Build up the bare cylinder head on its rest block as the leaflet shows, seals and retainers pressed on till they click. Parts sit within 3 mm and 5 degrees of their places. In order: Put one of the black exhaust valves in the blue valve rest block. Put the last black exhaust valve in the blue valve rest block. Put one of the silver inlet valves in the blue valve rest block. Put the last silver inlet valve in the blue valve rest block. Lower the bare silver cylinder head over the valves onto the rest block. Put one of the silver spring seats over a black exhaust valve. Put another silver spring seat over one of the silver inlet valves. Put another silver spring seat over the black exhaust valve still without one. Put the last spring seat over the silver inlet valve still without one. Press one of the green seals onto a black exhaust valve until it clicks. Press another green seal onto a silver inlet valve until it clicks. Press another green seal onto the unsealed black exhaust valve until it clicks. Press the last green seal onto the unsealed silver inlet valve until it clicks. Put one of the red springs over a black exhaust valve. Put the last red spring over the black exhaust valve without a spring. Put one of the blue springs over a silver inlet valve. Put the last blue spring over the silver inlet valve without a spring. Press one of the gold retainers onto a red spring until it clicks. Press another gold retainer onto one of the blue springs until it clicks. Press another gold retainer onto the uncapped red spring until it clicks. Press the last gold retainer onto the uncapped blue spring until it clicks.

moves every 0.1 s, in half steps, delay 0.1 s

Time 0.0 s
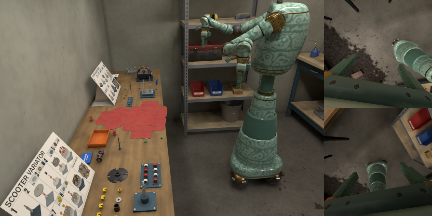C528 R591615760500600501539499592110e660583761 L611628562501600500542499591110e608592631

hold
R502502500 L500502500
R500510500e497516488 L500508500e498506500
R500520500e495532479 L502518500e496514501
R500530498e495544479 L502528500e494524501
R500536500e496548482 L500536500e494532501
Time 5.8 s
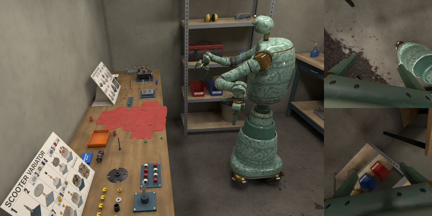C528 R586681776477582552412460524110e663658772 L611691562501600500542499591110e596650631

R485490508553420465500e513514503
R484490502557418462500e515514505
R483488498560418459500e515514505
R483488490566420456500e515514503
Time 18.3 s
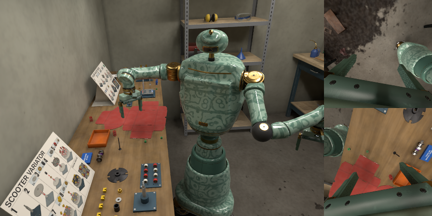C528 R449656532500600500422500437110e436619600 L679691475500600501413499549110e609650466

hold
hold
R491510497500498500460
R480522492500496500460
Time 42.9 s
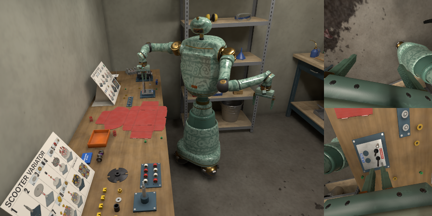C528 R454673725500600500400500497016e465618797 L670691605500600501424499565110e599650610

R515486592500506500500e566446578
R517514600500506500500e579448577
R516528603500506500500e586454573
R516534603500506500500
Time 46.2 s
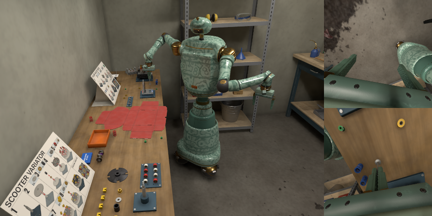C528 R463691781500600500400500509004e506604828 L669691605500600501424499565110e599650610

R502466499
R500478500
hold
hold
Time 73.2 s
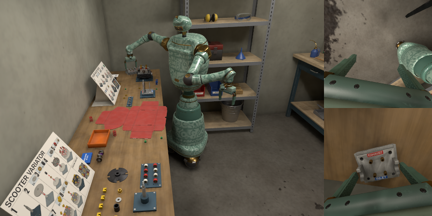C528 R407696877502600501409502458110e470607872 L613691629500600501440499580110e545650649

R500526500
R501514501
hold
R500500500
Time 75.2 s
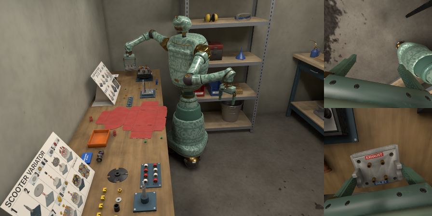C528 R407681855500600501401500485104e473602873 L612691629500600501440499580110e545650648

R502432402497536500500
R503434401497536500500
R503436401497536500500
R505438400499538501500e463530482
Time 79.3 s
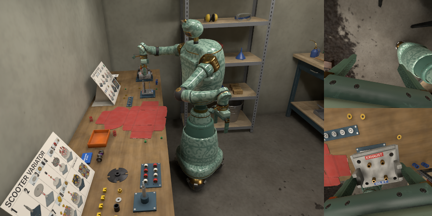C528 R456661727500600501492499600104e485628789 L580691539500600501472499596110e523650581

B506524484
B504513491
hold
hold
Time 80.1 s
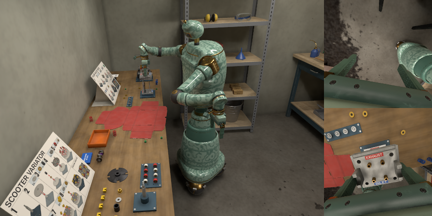C528 R458661722500600500497500600104e490628783 L572691528500600501476499597110e518650573

hold
R505500498
R507506494
R507510494
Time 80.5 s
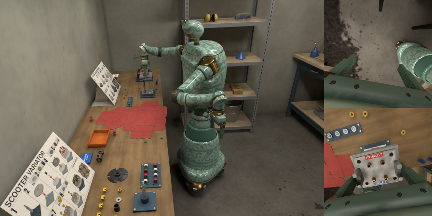C528 R459661722500600500497500600104e490628783 L572691529500600501477499597110e518650573

R507510494
R509512495
R509512495500498500500
R504512497
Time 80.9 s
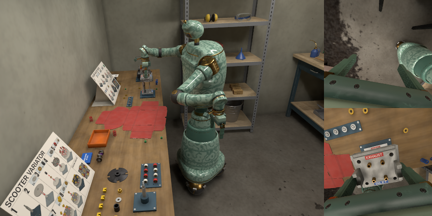C528 R460665721500600500497500600104e490631783 L572691528500600501477499597110e518650573

R503512499
R502504501
hold
hold
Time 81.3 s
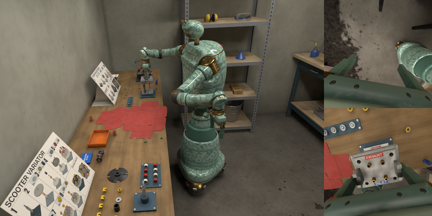C528 R460669720500600500496500600104e491633783 L572691528500600501477499597110e518650573

R502502501
R502510501
R502514501
R502514501
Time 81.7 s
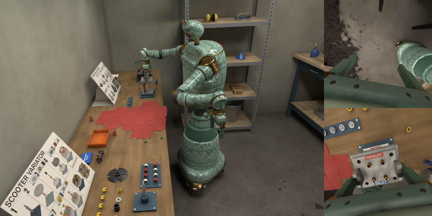C528 R460671720500600500496500600104e491634783 L572691528500600501477499597110e518650573

R502514501
R502516501e505520498
R502520501e506524496
R502526501e507522499
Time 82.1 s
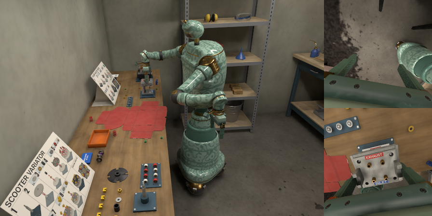C528 R460676720500600500496500600104e492637782 L572691528500600501476499597110e518650573

R502530501e507520499
R502534501e509520500
R502532501e509520500
R502530501e509520500
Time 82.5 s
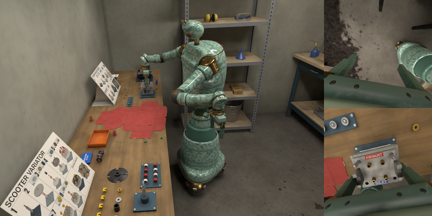C528 R460685720500600500496500600104e495644782 L572691528500600501476499597110e518650573

R502528501e509518500
R502524501e509514500
R502518501e507512499
R502512501e504508500
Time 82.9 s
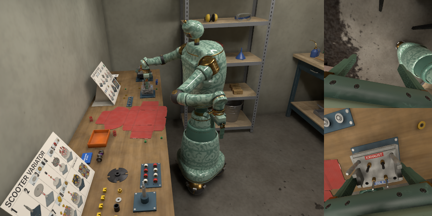C528 R460691720500600500496500600104e497648781 L572691528500600501476499597110e518650573

Re502502501
hold
hold
R500502500499500502510
hold
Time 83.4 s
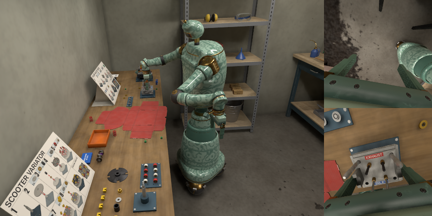C528 R460692720501600501496499600104e497648781 L572691528500600501476499597110e518650573

hold
R502500501
hold
hold
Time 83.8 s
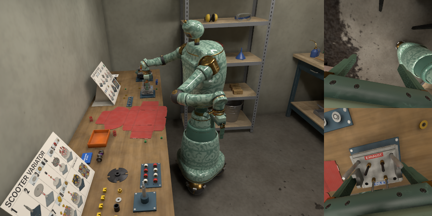C528 R460692721500600501496499600110e497649781 L572691528500600501477499597110e518650573

hold
R500480500
R500456500497500501500
R501428498
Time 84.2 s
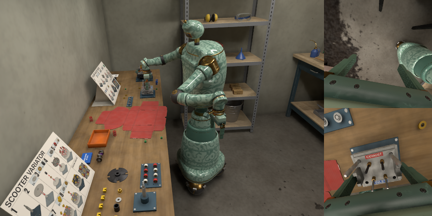C528 R460688720500600500496500600110e496646782 L572691528500600501477499597110e518650573

R500410496
R484412477501494498500
R469428454501486498500
R453462431501480498500
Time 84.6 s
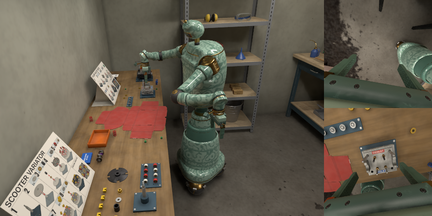C528 R458673717500600500493500600110e491638781 L573691529500600501476499597110e518650573

R442492417500476500460e444514409
R439518414499474502460e454534401
R443534415499474502460
R444546418499476502460e476534407
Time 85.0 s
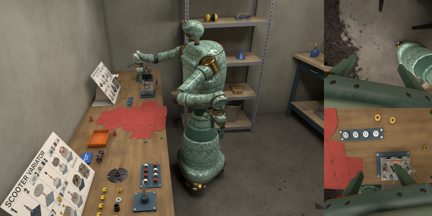C528 R445673698501600500474500597070e478640758 L572691528500600501477499597110e518651573

R443554420499476502464
R445556425498478504500
R447560426498478504500
R448564427500478504500
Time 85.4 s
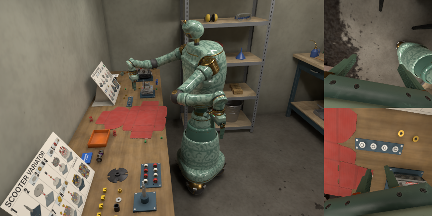C528 R434683684501600500460501592034e476645743 L572691528500600501477499597110e518651573

R453562431501480503500
R462550444499484502500
R473534463498488504500
R486518482
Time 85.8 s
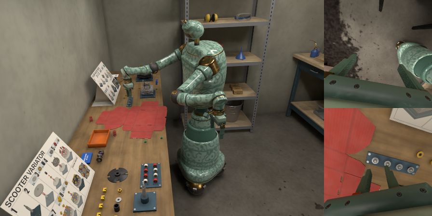C528 R425694671501600500448501586034e476648722 L572691528500600501477499597110e518651573

hold
hold
R500502500
hold
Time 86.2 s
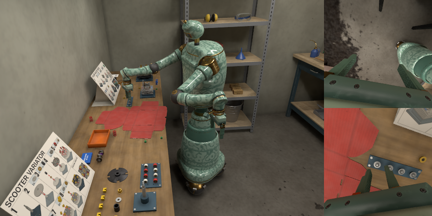C528 R424695670500600500447500585034e477648719 L572691528500600501477499597110e518650573

hold
R502512501500500500485
R503524499
R503532499
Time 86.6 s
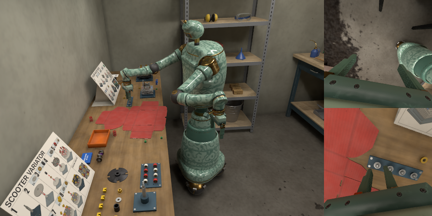C528 R424698670500600500447500585019e477649719 L573691528500600501477499597110e518650573

R501532498
R501528498
R501520498
R502510501
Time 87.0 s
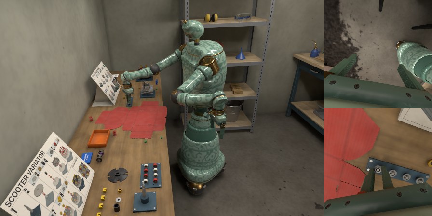C528 R424704669500600500447500585019e478651717 L572691528500600501477499597110e518650573

hold
hold
R499500502500500500481
hold
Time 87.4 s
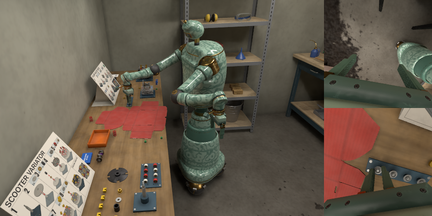C528 R425704669500600500447500585019e478651718 L573691528500600501477499597110e518650573

hold
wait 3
R507482508500494500500
R513464519500488500500
R526450539500478500500
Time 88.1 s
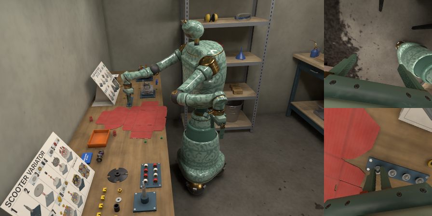C528 R425702670500600500445500583013e478651718 L572691528500600501477499597110e518651573

R535444552500468500500
R540444561501462498500
R541444564501460498500
R542442564501460498500
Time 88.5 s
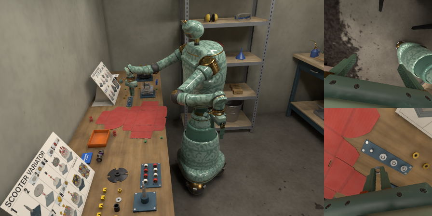C528 R432691681499600499427500569013e478653732 L572691528500600501477499597110e518650573

R543444563503460499500
R541444562503460499500e499456581
R541444562501460498500e502452580
R541448564501460498500e508454577
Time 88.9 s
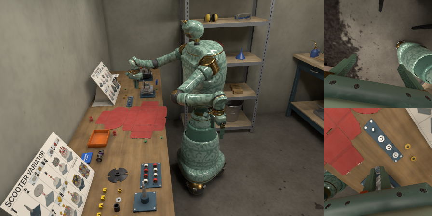C528 R440679694499600500411499545013e478647750 L572691528500600501476499597110e518650573

R541454564501460498500e513456575
R541462564501460498500e521464572
R541476562501460498500e526478566
R540496561501462498500e533488565
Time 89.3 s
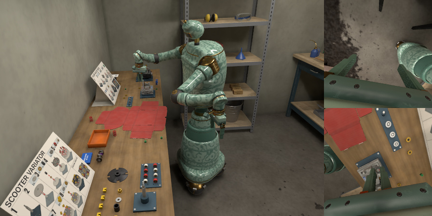C528 R449671707499600500402499518013e481639765 L572691528500600501477499597110e518650573

R536514555500466500500e539500558
R525530536500476500500
R514540518
R505530504
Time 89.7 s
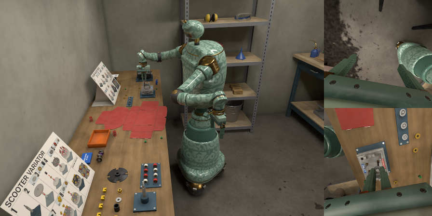C528 R455676716500600500400500497013e489641777 L573691528500600501476499597110e518650573

hold
R500500500
R500500500500498500500
R500500500
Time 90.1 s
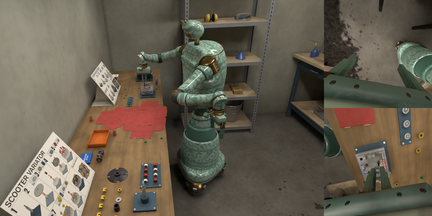C528 R455677716500600500400500497013e489642777 L573691528500600501477499597110e518650573

hold
R500500500
R497514501
R496528500
R498542499
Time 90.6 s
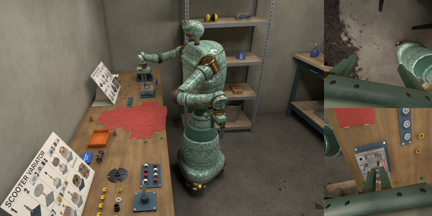C528 R455679717500600500400500496013e490644777 L573691528500600501477499597110e518650573

R500548500
R502540501
R502530501
R500522500e509522495
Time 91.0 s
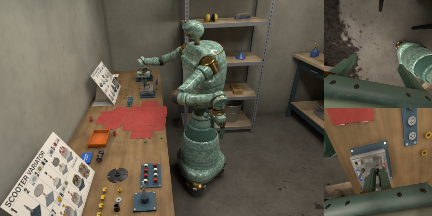C528 R455688717500600500400500496013e492648776 L572691528500600501477499597110e518650573

R500520500
hold
R500502500
hold
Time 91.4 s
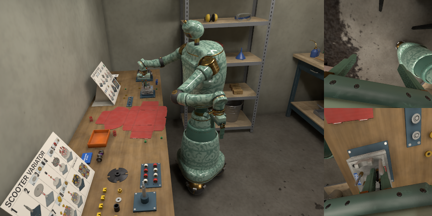C528 R455692716500600500400500496013e493652775 L572691528500600501477499597110e518650573

hold
R500500500500500500510
R500500500500500500506
hold
R502498501
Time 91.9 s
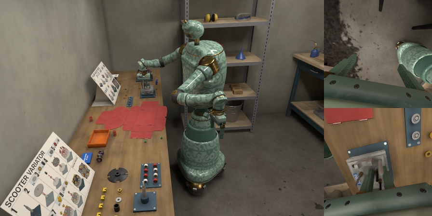C528 R454692716500600500400500496019e493652775 L573691528500600501476499597110e518650573

hold
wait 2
R500482500
R500460500
R502432501
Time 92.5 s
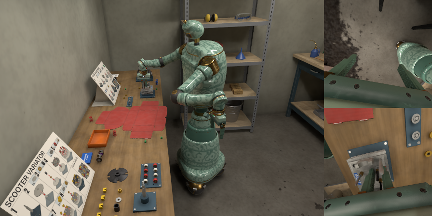C528 R454689716500600500400500496019e492649776 L572691528500600501477499597110e518650573

R502412501
R495400497
R483406494
R452442484
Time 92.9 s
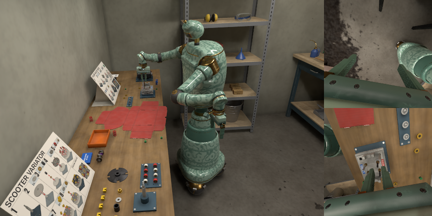C528 R454674716500600500400500496019e488639777 L573691528500600501477499597110e518650573

R424488473500500500515
R413528468
R419554470
R432574475
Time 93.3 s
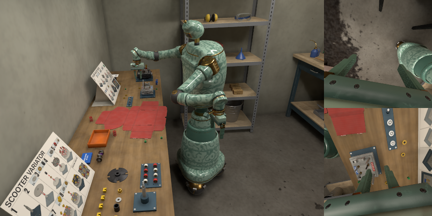C528 R438670711501600500400501496034e480638764 L572691528500600501477499597110e518651573

R443586475
R451590472
R459586470
R472568471
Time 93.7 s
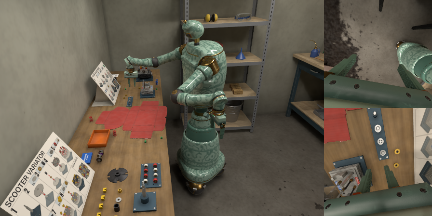C528 R428685706501600500400501496034e479646754 L572691528500600501477499597110e518650573

R484548477
R494526488
hold
hold
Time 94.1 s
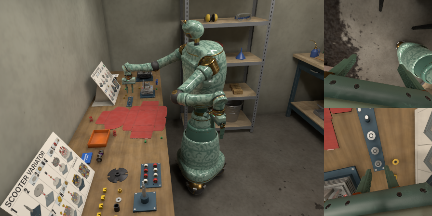C528 R424695701501600500400501496034e479651746 L572691528500600501477499597110e518650573

R500500500
hold
R500502500500500500485
R500512500
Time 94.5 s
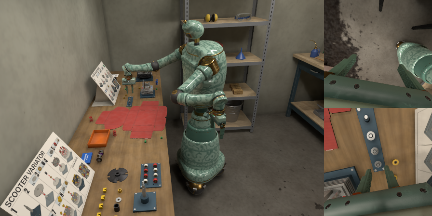C528 R424695701500600500400500496034e479652746 L572691528500600501477499597110e518650573

R500522500
R499530497
R499532497499500502500
R500528500
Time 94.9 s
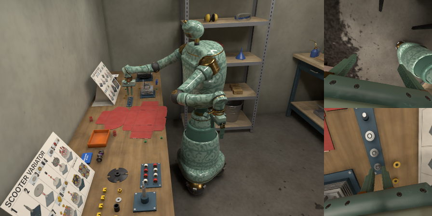C528 R423701701500600500400500496019e480654745 L572691528500600501477499597110e518650573

R501520503
R500510500
R500504500
hold
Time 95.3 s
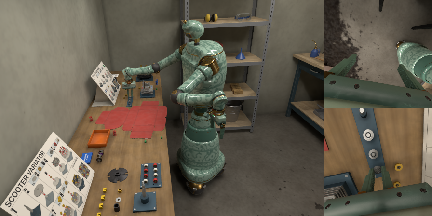C528 R423704701500600500400500496019e481655744 L573691528500600501477499597110e518650573

R502500501500500500481
hold
hold
hold
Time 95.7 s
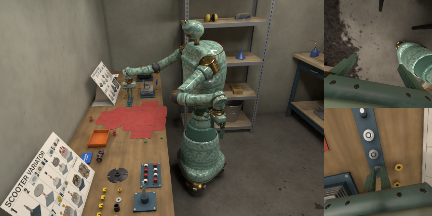C528 R423704701500600500400500496013e481655744 L573691528500600501477499597110e518650573

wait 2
R505484503
R514462504
R530436512
R545418517
R554412521
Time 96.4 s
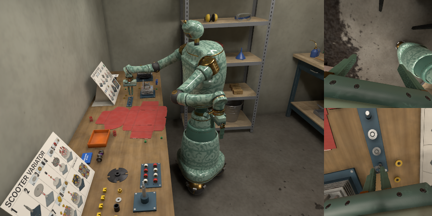C528 R427695703499600500400499496013e481652752 L572691528500600501477499597110e518650573

R558408523
R561410525
R567420527
R582450532
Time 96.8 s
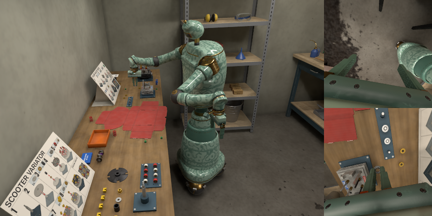C528 R439677707498600500400498496013e481640765 L572691528500600501476499597110e518650573

R595480538500500496500e534480569
R600500541e543494567
R595510538
R569520526
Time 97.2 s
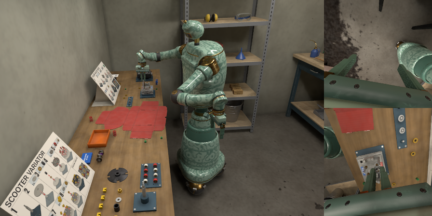C528 R458673715499600500400499496013e490637779 L572691528500600501477499597110e518650573

R540528514
R515520505
hold
hold
